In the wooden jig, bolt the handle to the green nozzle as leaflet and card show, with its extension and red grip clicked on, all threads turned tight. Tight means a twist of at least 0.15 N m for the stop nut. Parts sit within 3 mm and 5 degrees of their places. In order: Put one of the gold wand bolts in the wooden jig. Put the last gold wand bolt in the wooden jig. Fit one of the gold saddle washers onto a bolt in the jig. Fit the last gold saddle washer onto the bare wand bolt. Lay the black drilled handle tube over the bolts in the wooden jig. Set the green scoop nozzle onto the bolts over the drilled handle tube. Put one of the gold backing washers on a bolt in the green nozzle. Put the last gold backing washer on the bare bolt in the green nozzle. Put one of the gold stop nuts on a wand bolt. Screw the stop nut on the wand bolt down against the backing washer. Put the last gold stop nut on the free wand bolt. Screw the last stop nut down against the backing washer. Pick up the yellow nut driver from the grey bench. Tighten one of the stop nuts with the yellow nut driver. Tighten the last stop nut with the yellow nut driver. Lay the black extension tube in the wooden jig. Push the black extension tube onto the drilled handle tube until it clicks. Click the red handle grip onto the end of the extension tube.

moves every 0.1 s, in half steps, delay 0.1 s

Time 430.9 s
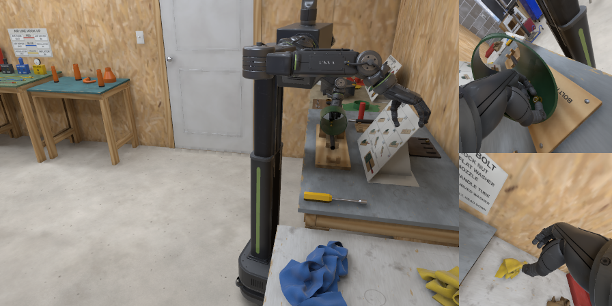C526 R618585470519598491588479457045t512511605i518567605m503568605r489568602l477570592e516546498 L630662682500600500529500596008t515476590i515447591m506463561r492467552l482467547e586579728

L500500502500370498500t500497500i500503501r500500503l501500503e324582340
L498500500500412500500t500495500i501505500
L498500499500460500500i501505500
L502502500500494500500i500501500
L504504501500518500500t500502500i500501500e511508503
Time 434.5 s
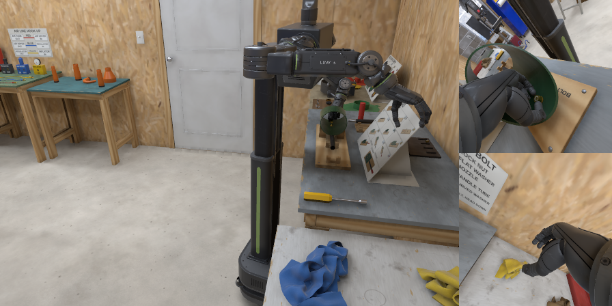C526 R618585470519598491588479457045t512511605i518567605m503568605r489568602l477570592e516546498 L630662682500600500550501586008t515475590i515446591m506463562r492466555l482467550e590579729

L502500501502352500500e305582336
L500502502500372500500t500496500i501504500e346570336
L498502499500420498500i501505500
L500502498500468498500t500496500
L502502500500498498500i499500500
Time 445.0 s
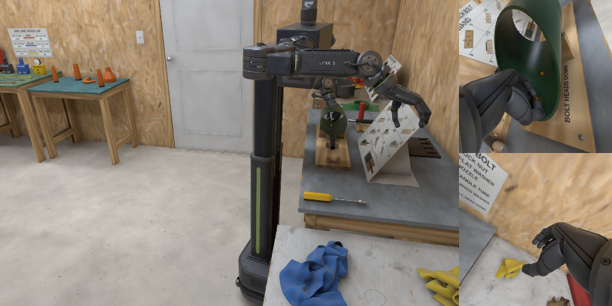C526 R618585470519598491588479457045t512511605i518567605m503568605r489568602l477570592e516546498 L630663682500600500470500595003t515473590i515450591m506464562r492466555l482467550e556592705

L502500500498646500500i500504500l500500498e669454623
L500500500499650502500t500494498i500504499m500500498e701428619
L498502500499650502500i501504499r500500499e721420591
L496502501500650502500t501492497i501505498r500500499l501499499e737412558
L496502499499650502500m500499499r500500498e748414519
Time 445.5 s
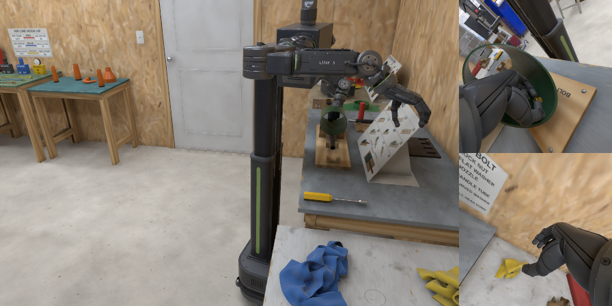C526 R618585470519598491588479457045t512511605i518567605m503568605r489568602l477570592e516546498 L630663681501600500569500573003t515473590i516451590m506464559r492466553l482467548e591582728

L497502503500648502500t501491496i501506498m500499498l500499499e714442484
L498500507500640502500t500489495l500500499e647482468
L499498511502600500500i501506498l500500499
Li501507497m500500499r500499499e512520489
L497500505500518500500t500492496i501507497e484522500
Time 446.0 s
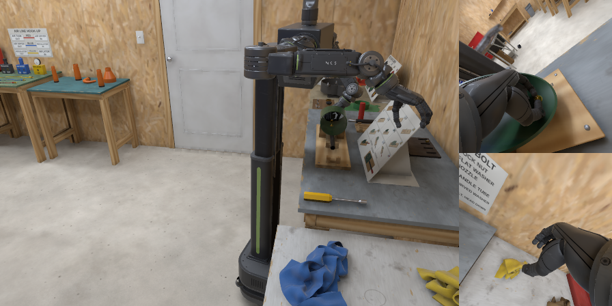C526 R619585470518598491588479457045t512511605i518567605m503568605r489568602l477570592e516546498 L630663681500600500599500486003t515472590i516451591m506463557r492466551l482466546e629573727

L497500505500496500500t500498499i500503499r499500500
L499500502500480502500t500501500i500500499m500500501r500501501
L500500502500446500500t501502500i500499500e512460507
L500500500500414500500t501503500i500497500
L501500498500394500500e498434517
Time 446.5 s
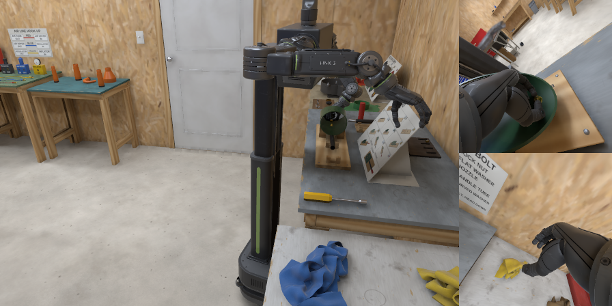C526 R618585470519598491588479457045t512511605i518567605m503568605r489568602l477570592e516546498 L629663682500600500600500501005t515474590i516450591m506463558r492466552l482466546e628573728

L503500497498390500500t500502500e418488527
L504500501500390500500e334540529
L502500508500382498500e285566512
L498500509502370500500t500499500i500498500m500500502r500500501l500500501e273572482
L498500507502362500500t499499500i499498500m500501503r500500502e278568452
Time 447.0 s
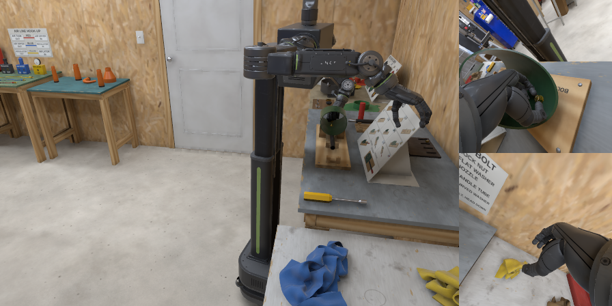C526 R618585470519598491588479457045t512511605i518567605m503568605r489568602l477570592e516546498 L630663681500600500567501574008t516476590i516448591m506463558r492466552l482466546e609572732

L501500504502358500500m500501503l500500501e284570418
L503500503500358498500m500500502r500500502l500500501e283588365
L501500504500366498500t499498500i500503500m500500502r500500502l500501503e309594329
L498500500500408500500t500495500i501505500
L498502499500456500500e444534425
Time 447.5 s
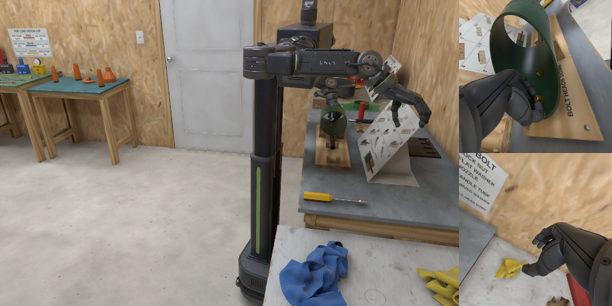C526 R618585470519598491588479457045t512511605i518567605m503568605r489568602l477570592e516546498 L631663682500600500473500596006t514474590i515448591m506464562r492466555l482467549e563588713

L500502500500492500500
L502502501500514500500t500499499i500503499
L502502501500554500500t501489494i502512493m500500498r500500498l501500498
L500502500500596500500t502481487i504519486m500500497
L500502500500626500500r500500497e632470609
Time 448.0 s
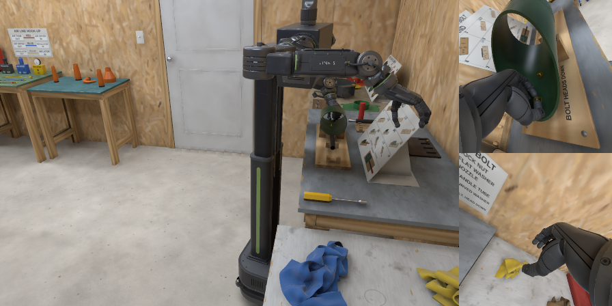C526 R618585470519598491588479457045t512511605i518567605m503568605r489568602l477570592e516546498 L630663682500600500479500598002t515472590i516451591m506464561r492466554l482467549e558592707

L500502500500638500500t502480488i503519487m500500497l501500498e669448617
L500502500500642502500t502482490i503517489m500500497r500500498e698428607
L498502500500642502500t502484491i503516490r500500498l500500498e716418582
L498504499499642502500t502485492i503515491m500500497r500500498l500500498e730418548
L497504497499642502500t501487493i502513493r500500498e738420511
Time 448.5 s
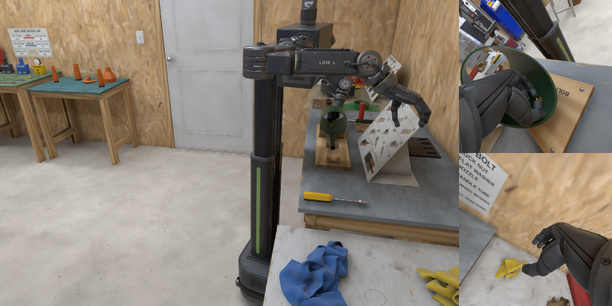C526 R618585470519598491588479457045t512511605i518567605m503568605r489568602l477570592e516546498 L630663681501600500572499569003t515472590i516451591m506464557r492466551l483467546e593581729

L496504501499642502500t501487494i503512494m500500497r500500498l500500498e699448481
L498502507500634502500i502511495r499499498e634486469
L498500509500594500500t499484493i502511495m500499498l500499499
L500500506500550500500t499483492i502512494l500499499e506524490
L499502504500516500500t500488494i501509496e481526499
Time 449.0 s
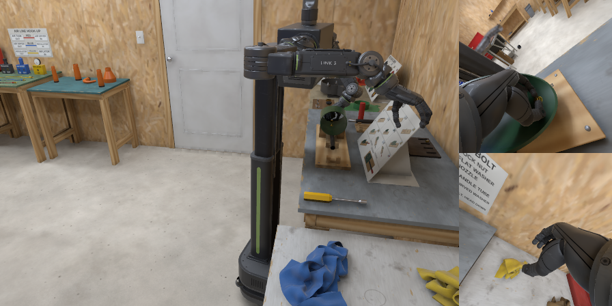C526 R618585470518598491588479457045t512511605i518567605m503568605r489568602l477570592e516546498 L629663681500600500599500486003t516473591i517452591m506463553r491466548l482467544e630572727

L499502504500496500500t501497498i499504498
L499502502500480500500t502502500i499500499m500501501l500501500
L500502500500444500500t502502500i500499499e510460508
L500502500500410502500t501503500i500498499
L501502498500392500500t500503500i499497500e496440516
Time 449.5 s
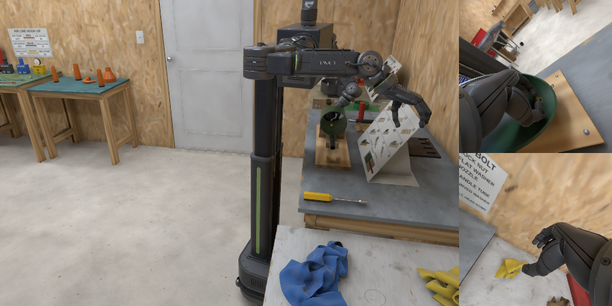C526 R618585470519598491588479457045t512511605i518567605m503568605r489568602l477570592e516546498 L629663682500600500600500501005t516475590i515451591m506464554r491466548l482467544e628572728

L503502497500390500500t500503500e420490526
L504500501500392500500t500501500i500497500m500500502r500500502l501500501e338542528
L501498506500384500500t499499500i499497501m500500505r500500503l501500503e287568512
L498498509502372500500t499498500i500498501m500500505e271574483
L498500507502362500500m500500505l500499504e276568453
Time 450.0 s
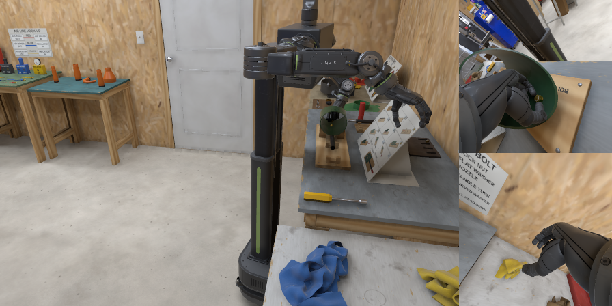C526 R618585470519598491588479457045t512511605i518567605m503568605r489568602l477570592e516546498 L630663681499600500567501574009t516477590i515447591m506464557r491466550l482467545e609572732

L501500504502358500500i500499500m500500504r500500502l500500503e282570418
L503500503500358498500l500500503e283588365
L501500504500366498500t499497500i500503500r500501504e307594330
L499500502500408500500t499495500i500505500
Le442534426
